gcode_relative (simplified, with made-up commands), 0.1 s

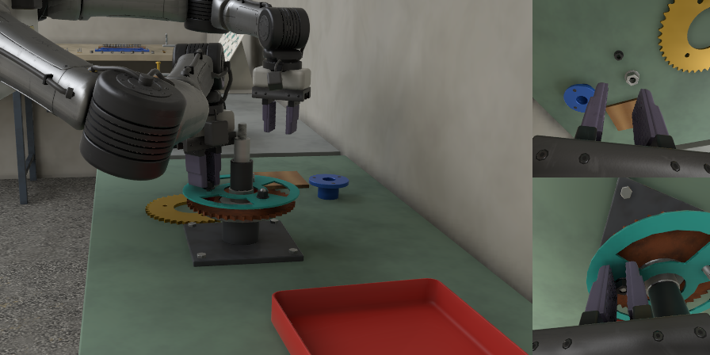R 399 -137 112, 4 -6 -100, 79 61 0, 14. L 534 45 161, 0 0 -100, -92 38 0, 30. Base. Camera 419 -1238 418, 7 96 -27, 100 -6 3

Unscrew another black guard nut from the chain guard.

T1 G91 G1 X-1.3 Y-0.9 Z0.0 A0.0 B0.0 C9.5 S7.0
